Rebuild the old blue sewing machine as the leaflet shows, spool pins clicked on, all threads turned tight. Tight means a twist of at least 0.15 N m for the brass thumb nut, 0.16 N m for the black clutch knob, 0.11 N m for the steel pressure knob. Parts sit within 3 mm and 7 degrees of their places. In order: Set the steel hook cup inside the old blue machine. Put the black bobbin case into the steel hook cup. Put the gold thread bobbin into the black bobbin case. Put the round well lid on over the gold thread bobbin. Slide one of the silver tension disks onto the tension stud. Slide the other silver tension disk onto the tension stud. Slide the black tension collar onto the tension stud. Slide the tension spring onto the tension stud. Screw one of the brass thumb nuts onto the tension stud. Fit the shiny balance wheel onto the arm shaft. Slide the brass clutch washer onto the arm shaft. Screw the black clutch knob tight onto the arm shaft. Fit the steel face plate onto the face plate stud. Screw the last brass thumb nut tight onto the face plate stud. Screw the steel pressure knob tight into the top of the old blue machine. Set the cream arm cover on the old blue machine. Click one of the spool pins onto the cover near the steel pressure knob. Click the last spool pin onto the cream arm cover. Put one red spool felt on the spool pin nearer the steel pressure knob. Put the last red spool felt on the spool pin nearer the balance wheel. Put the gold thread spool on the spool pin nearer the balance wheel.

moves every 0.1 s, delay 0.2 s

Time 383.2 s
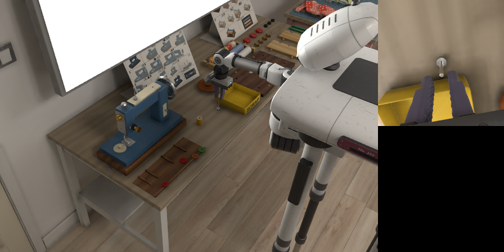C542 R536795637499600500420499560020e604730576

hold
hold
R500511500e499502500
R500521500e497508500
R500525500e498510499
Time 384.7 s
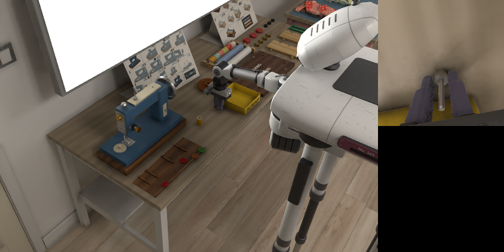C542 R536811637499600500420499560020e601737576

R500500500
hold
hold
hold
hold
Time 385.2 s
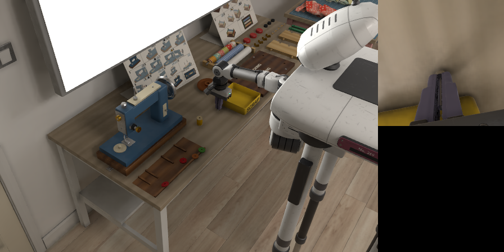C542 R536811637499600500420499560005e602737576

hold
hold
R500492500
R499483500
R494471497
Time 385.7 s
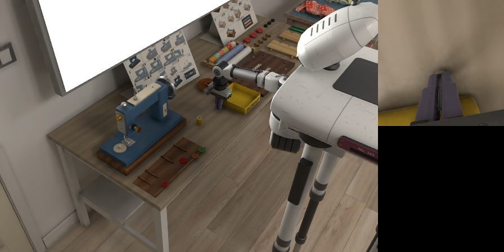C542 R536811637499600500420499560005e602737576

R488464493e499480503
R481458490e495476504
R476456488e491478504
R474457487e488480504
R473457486e486478504
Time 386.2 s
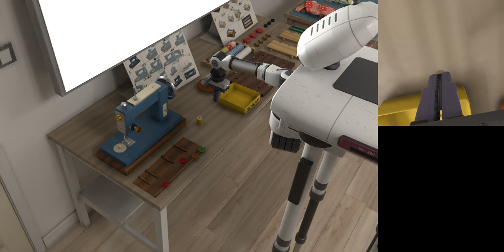C542 R531795634499600500420499560005e601729577

R472457485
R472458485
R472458486e480477502
R472459486
R470459485
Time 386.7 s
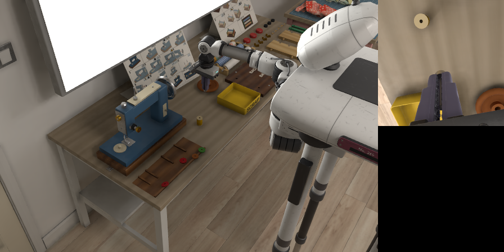C542 R516772626499600500420499560005e594718579

R468462484
R465465482
R463468481e468481497
R461473480e467482495
R459477479e464486494
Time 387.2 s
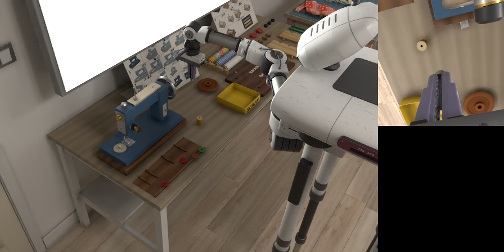C542 R500751618499600500420499560005e581708579

R456483478e461491492
R454488477e459493490
R454491476e459494488
R455494477
R463502481
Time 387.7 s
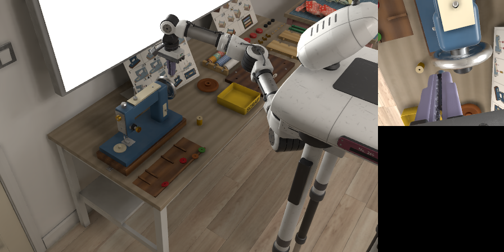C542 R477740606500600500420500560005e560701575

R473508486
R486507494
R496502498
hold
hold
